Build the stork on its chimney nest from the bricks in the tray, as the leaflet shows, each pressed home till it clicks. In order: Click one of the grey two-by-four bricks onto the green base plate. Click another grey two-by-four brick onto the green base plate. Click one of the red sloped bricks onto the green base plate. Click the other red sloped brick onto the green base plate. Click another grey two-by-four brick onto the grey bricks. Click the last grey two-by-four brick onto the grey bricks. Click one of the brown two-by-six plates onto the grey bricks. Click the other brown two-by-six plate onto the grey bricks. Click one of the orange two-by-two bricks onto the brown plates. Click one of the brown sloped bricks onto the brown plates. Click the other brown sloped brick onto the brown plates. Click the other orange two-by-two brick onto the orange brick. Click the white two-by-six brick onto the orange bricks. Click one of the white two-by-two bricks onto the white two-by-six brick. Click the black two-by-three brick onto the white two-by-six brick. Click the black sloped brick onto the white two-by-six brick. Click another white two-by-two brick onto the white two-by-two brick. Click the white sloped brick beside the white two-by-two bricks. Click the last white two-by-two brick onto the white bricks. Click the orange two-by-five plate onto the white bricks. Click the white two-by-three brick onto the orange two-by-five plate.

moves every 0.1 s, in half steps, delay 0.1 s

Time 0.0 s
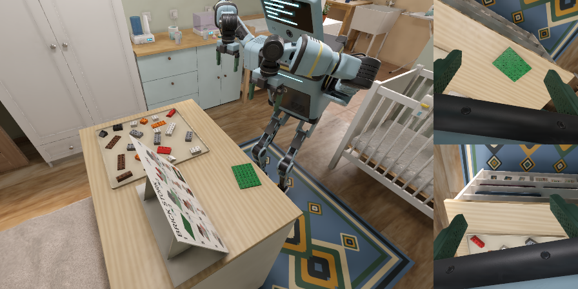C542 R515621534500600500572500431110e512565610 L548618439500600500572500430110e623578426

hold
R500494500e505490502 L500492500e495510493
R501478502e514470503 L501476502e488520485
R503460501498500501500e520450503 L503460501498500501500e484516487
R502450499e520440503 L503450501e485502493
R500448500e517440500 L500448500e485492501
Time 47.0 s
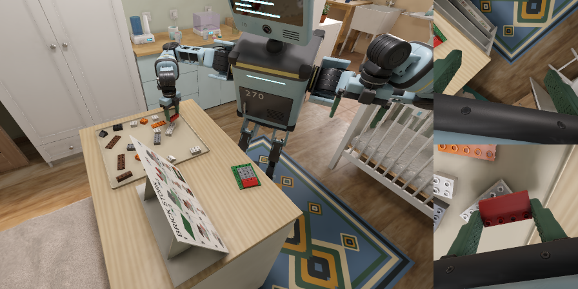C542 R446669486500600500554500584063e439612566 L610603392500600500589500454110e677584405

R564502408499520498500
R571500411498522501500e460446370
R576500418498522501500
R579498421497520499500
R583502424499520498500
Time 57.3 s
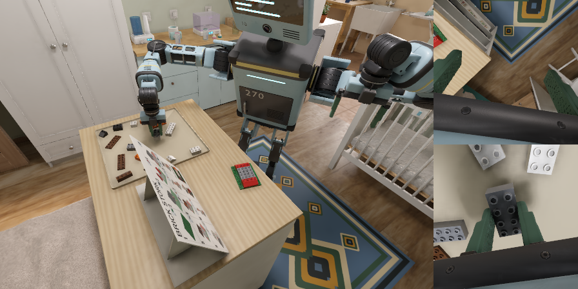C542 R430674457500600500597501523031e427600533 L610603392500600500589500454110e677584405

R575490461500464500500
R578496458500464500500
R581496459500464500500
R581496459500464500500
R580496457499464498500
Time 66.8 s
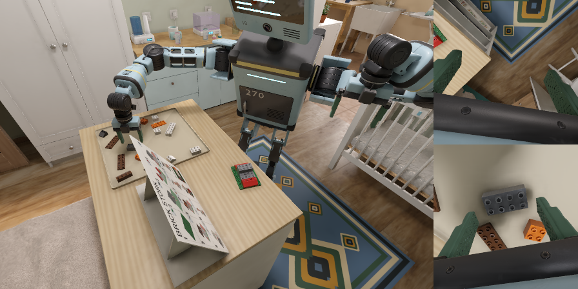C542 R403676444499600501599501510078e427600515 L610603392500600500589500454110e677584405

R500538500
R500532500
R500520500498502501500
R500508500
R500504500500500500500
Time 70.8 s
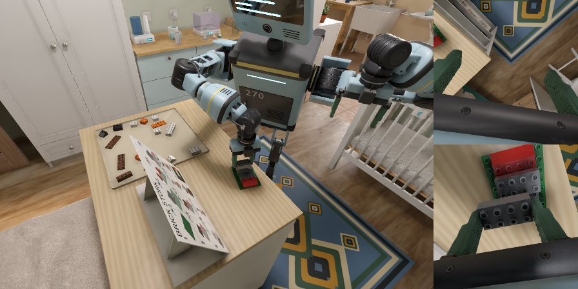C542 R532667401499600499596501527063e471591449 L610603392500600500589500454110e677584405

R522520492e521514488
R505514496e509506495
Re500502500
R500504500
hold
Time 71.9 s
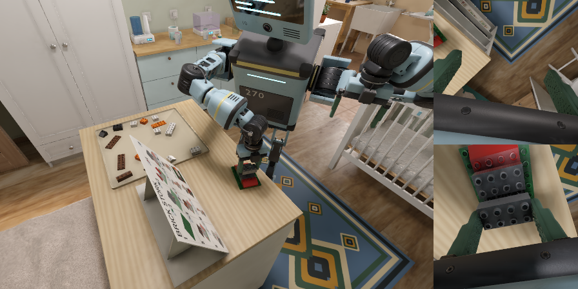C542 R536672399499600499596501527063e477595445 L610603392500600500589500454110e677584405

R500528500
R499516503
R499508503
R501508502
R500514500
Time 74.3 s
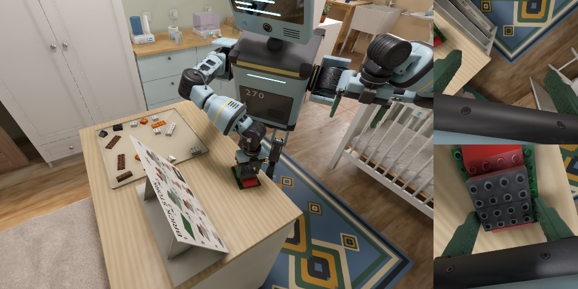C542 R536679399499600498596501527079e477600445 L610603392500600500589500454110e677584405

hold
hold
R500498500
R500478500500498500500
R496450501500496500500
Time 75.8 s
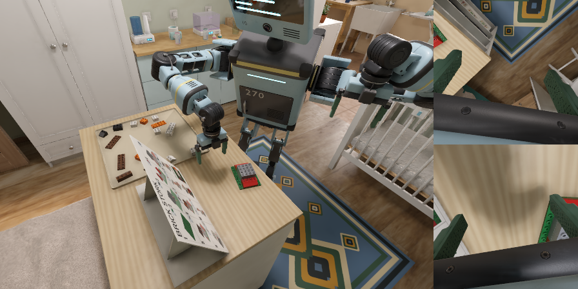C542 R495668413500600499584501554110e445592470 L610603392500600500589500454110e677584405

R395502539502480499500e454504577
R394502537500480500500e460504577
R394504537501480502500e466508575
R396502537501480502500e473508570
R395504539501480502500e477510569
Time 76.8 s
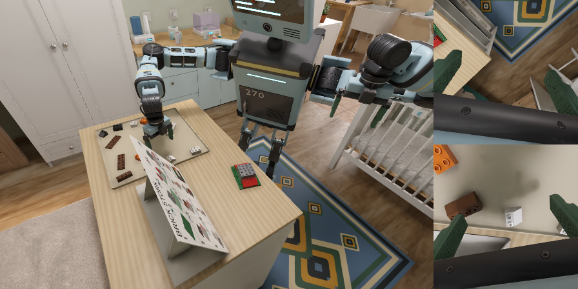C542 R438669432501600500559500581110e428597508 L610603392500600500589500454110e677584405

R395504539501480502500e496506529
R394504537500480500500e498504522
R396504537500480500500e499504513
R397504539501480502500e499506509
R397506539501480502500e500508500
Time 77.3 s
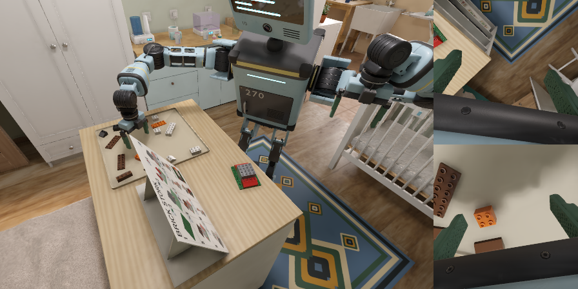C542 R409670442501600501542499591110e427599516 L610603392500600500589500454110e677584405

R395506539501480502500e501508491
R396504537499480503500
R400508535499480503500
R421514528500484500500
R446524520501486502500
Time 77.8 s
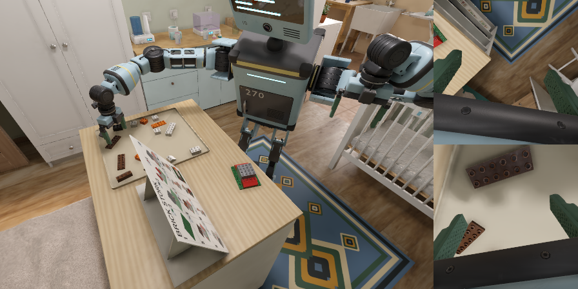C542 R380672452500600501525499597110e427602512 L610603392500600500589500454110e677584405

R471522509
hold
hold
hold
R501514497
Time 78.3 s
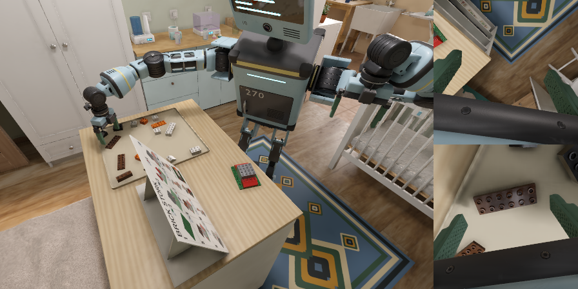C542 R373675455500600501519499598110e428606507 L610603392500600500589500454110e677584405

R501528497
R501538497
R501538497
R499532498
R500520500
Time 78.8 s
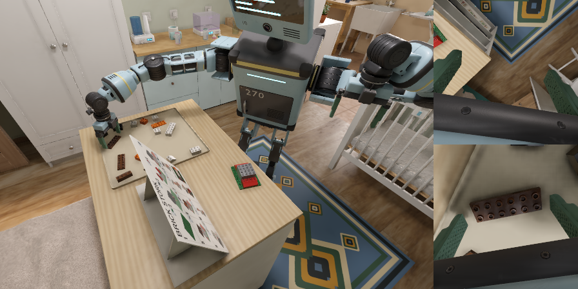C542 R373683454500600501519499598110e428609505 L610603392500600500589500454110e677584405

R501510502
hold
R500500500
hold
R499500498500500500460
R500500500500500500460
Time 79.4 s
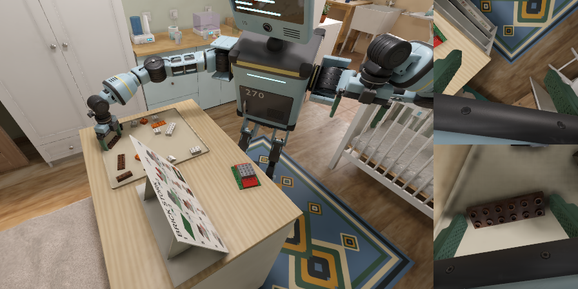C542 R373686454500600501519499598110e428611504 L610603392500600500589500454110e677584405

R500500500500500500460
R500500500500500500490
R500494500500500500490
R500470500500498500490
R506444498e493468515
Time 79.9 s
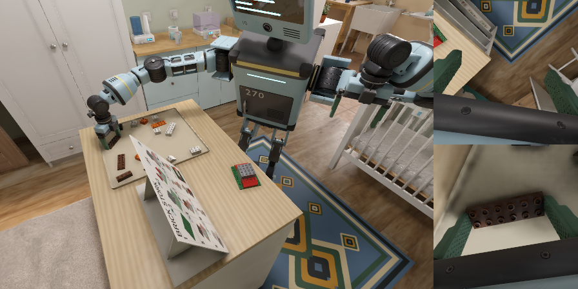C542 R373685454500600501519499598095e428610504 L610603392500600500589500454110e677584405

R531436491500496500500e494454534
R557440481499494498500
R581460472501492497500
R596482466501492497500
R602492464500492500500
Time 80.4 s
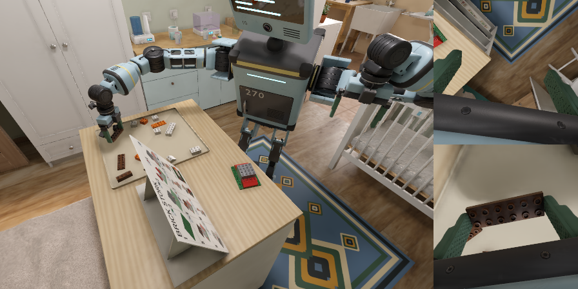C542 R384671450499600501514499599095e427601513 L610603392500600500589500454110e677584405

R602492464500492500500e500486511
R604492463499492498500
R603490461499492498500
R601492462499490498500
R603492461501490497500e503488473
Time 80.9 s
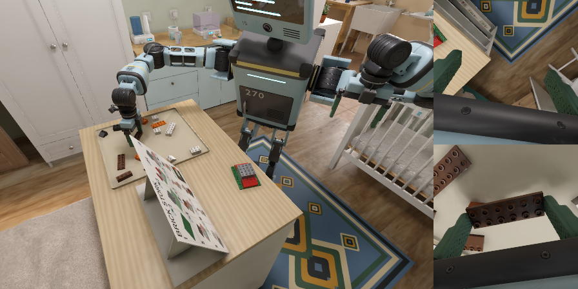C542 R412668441499600500507500600095e427599516 L610603392500600500589500454110e677584405

R604494463502492499500e504484466
R604492463500492500500
R604492463499492498500
R602494464499492498500
R603494461500492500500e513486444
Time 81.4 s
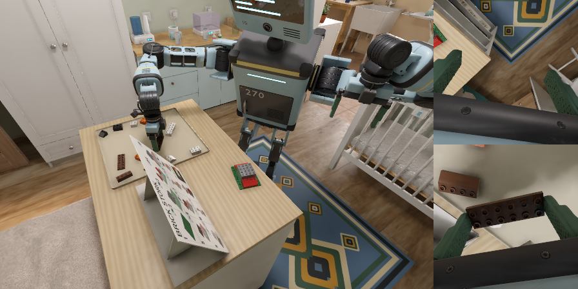C542 R440666432499600500498500600095e428596507 L610603392500600500589500454110e677583405

R603496461500490500500e518486434
R603494461499490498500e522488432
R604496465499492498500e525494431
R603492461500492500500e531488429
R602500464500492500500e539494421
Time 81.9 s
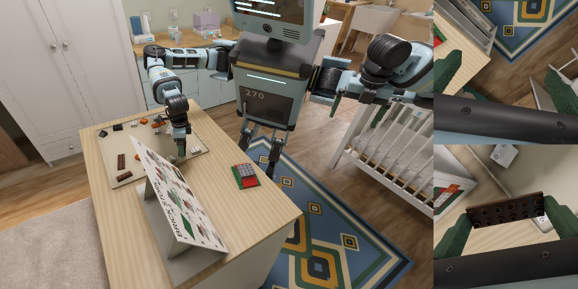C542 R469665422500600500490500600095e433593490 L610603392500600500589500454110e677584405

R603496461499492498500e542494424
R604498463499490498500e545496427
R602496464500490500500e552498427
R604496463500492500500e560498426
R604498465499492498500e565502429
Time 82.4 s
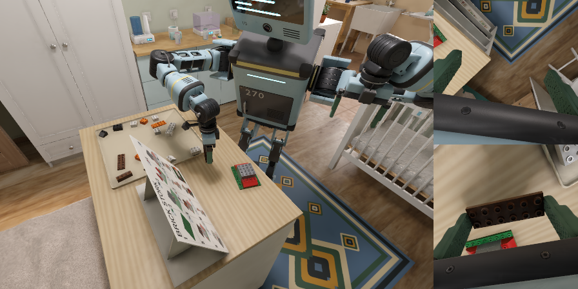C542 R497664413500600500482500598095e446591469 L610603392500600500589500454110e677584405

R604498463499492498500e569500434
R600498465498492501500
R596500466498492501500
R576510474499494498500
R551520481
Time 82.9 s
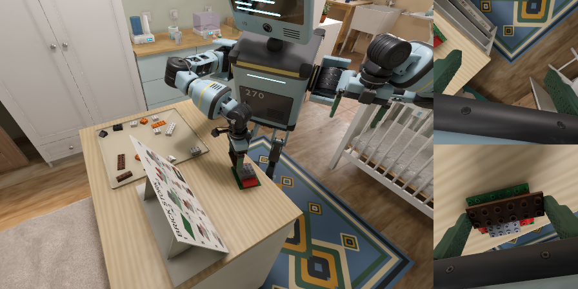C542 R524664404499600500475500597095e465592452 L610603392500600500589500454110e677584405

R524518491
R507512497
R500506500
R498504501
hold
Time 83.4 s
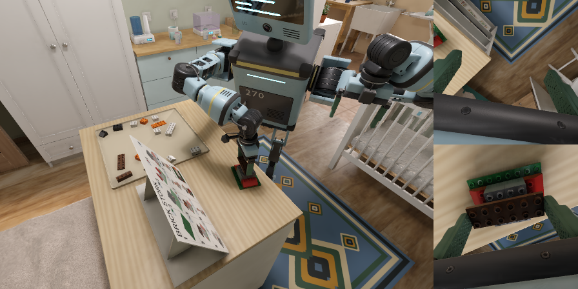C542 R532668402500600500474501596095e471595448 L610603392500600500589500454110e677584405

hold
R500500500
hold
R500502500
R498512501500498500500
R499522503e500504500
R498524501
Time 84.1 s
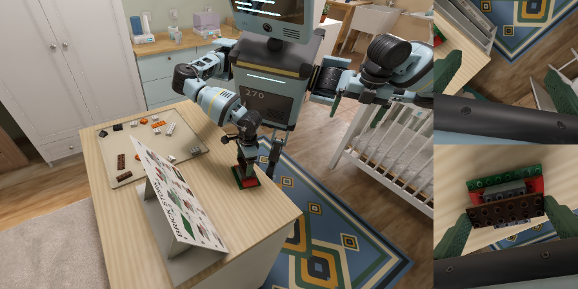C542 R531669402500600500473500596095e471596448 L610603392500600500589500454110e677584405

R498520501
R500516500
R500510500
R500510500
R500510500
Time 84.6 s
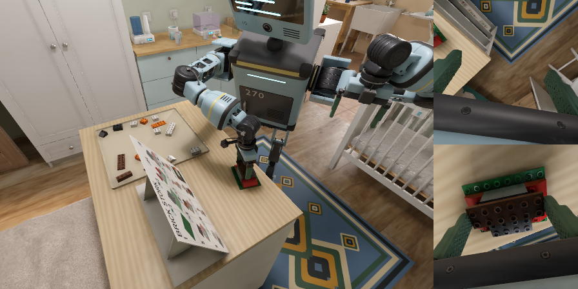C542 R531674402501600500473501596095e471598448 L610603392500600500589500454110e677584405

R500514500
R500520500
R500528500
R500532500
R500528500
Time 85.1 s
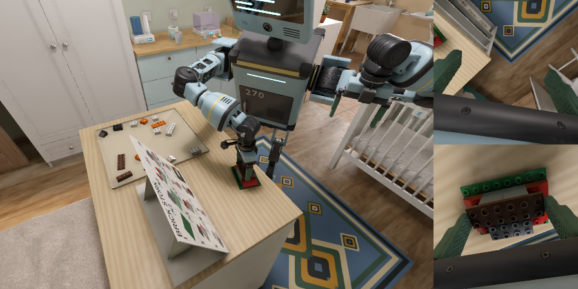C542 R531676402500600499473501596095e471599448 L610603392500600500589500454110e677584405

hold
R500516500
R500506500
R500502500
hold
hold
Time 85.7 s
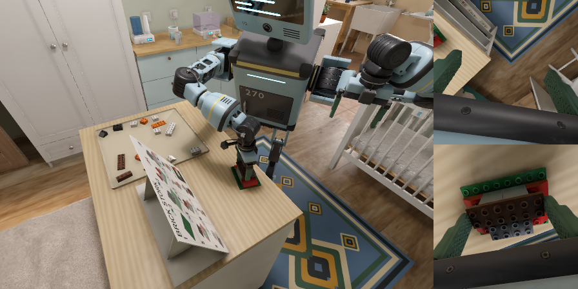C542 R531676402500600499473501596095e471600448 L610603392500600500589500454110e677584405

hold
R500502500500500500515
hold
hold
hold
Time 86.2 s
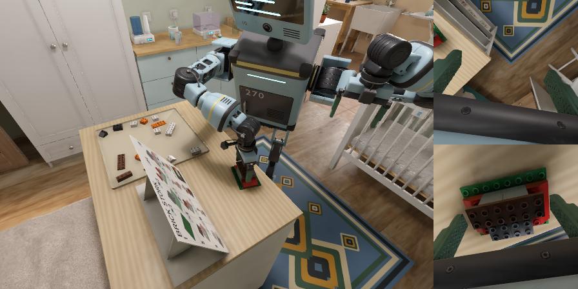C542 R531676402500600499473501596110e471600448 L610603392500600500589500454110e677584405

R500496500
R498472501
R491448504e492464507
R461452517
R428470529500498500500
R405488538
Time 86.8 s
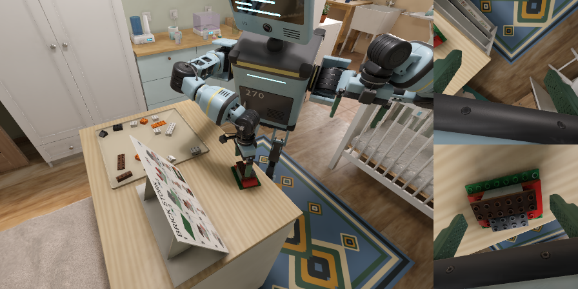C542 R528668404500600499473501596110e467594450 L610603392500600500589500454110e677584405

R400500540e427492562
R400506542e434494563
R402504541501498502500e436496569
R400504542e441500571
R398504540
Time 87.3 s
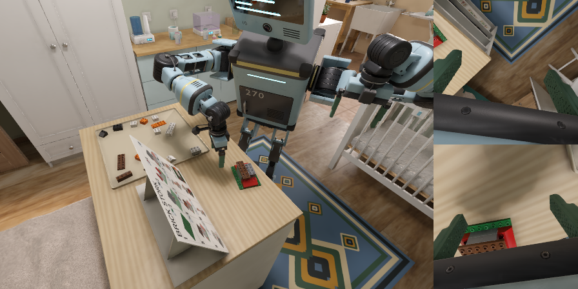C542 R501667414500600499471501596110e448592467 L610603392500600500589500454110e677584405

R398506540
R398506540
R399504538503498501500e463504573
R398504536e471500571
R399502532e475504569
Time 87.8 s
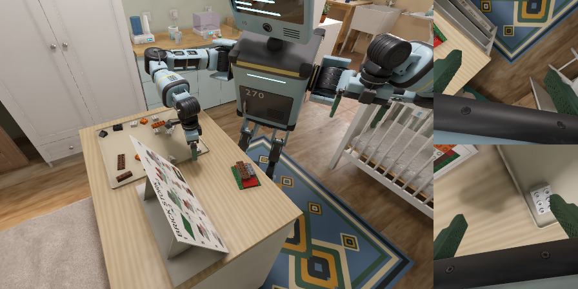C542 R473668424500600500471500596110e434594488 L610603392500600500589500454110e677584405

R397502528e480504565
R397508526500498500500
R394504520
R393508517
R393504510
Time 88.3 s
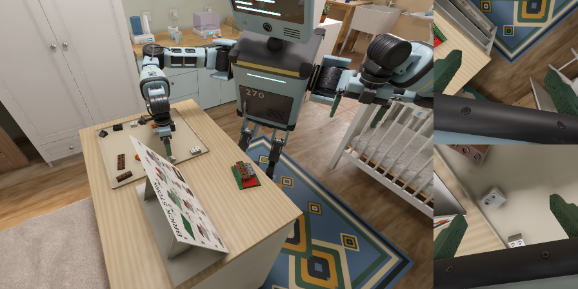C542 R445669431500600500469500595110e428596504 L610603392500600500589500454110e677583405

R394504501e499504503
R396506490501498502500e503502484
R395506477e506508466
R400508471e511512449
R407506469
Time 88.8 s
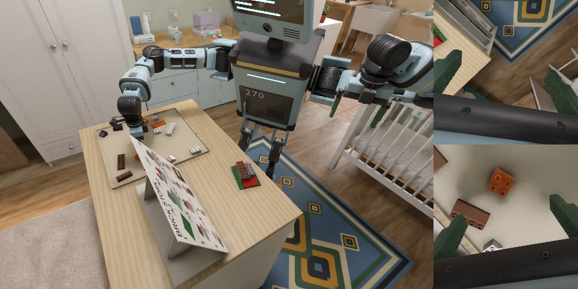C542 R416671429500600501468499595110e428599503 L610603392500600500589500454110e677584405

R415506468
R432514472
R450526480
R470524488498498501500
R489512493
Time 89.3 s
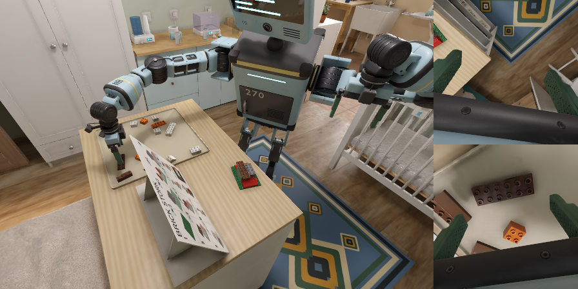C542 R395674421500600501468499595110e434605487 L610603392500600500589500454110e677583405

hold
R502502499501500502500
hold
R500510500
R502522499
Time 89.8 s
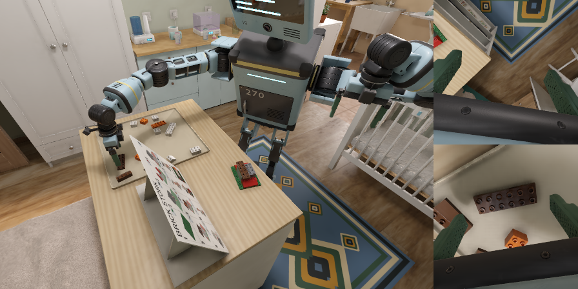C542 R394675421499600501468499595110e435606485 L610603392500600500589500454110e677583405

R502534499501502502500
R501540497
R499536498
R500524500
R500514500
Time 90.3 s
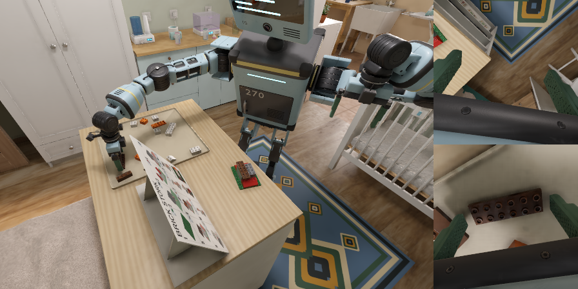C542 R394684420499600501468498595110e436611483 L610603392500600500589500454110e677583405

hold
hold
R500500500500500500460
R500500500500500500460
R500500500500500500460
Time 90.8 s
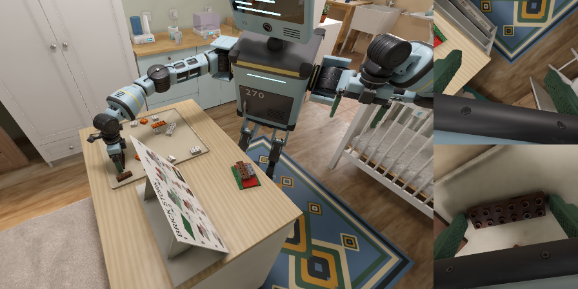C542 R394686420498600501468499595102e436612482 L610603392500600500589500454110e677583405

R500500500500500500490
R500500500500500500490
R500482500500500500490
R500454500
R516436503e483452528
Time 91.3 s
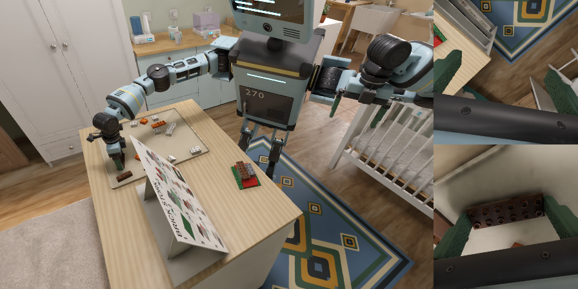C542 R394683420498600501468498595095e436611483 L610603392500600500589500454110e677583405

R546434508
R573450513
R591470515
R603488517501502497500
R606492516e491482540
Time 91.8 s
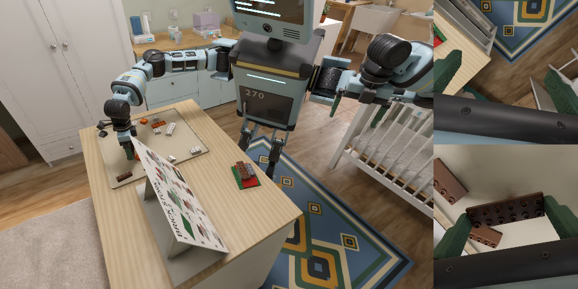C542 R411670424498600501469499595095e430600496 L610603392500600500589500454110e677584405

R606492516e495480532
R606492516
R606494514
R606490509499502498500
R607492507
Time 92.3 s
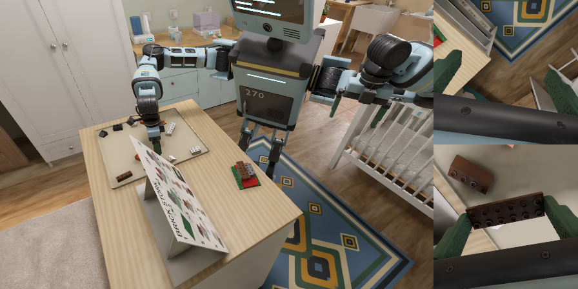C542 R439668429498600501469499595095e429596503 L610603392500600500589500454110e677584405

R608492502e507484478
R606494497
R605494490
R608496485502502499500
R606494482e525484435
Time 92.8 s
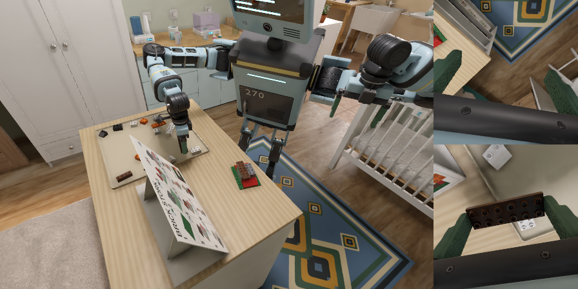C542 R468666429499600500471499596095e431593496 L610603392500600500589500454110e677583405

R603494479
R603494472
R603496466499502498500
R599498463e550494423
R599498461e559494423
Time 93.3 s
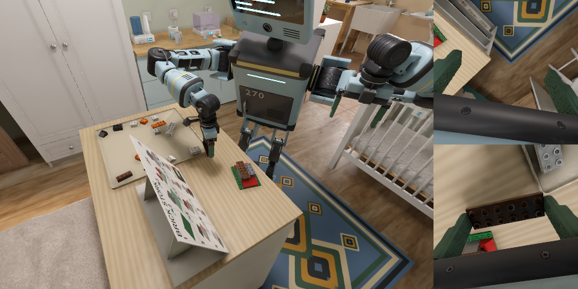C542 R496665422499600501472499596095e441591476 L610603392500600500589500454110e677584405

R599496457e566494424
R598498455
R596496455497502499500
R595498456
R595496456e581502444
